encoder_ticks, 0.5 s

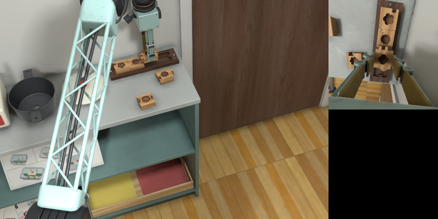R joints 28 63 65 0 52 63, 913 -461 75, 0 0 -100, 100 0 0, 54. Torso joints 162. Camera -590 -135 1521, 62 -15 -77, -30 -95 -5
2362,2761,2793,2050,2636,2760,54,162

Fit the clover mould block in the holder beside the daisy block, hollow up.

2362,2776,2793,2050,2622,2759,42,162
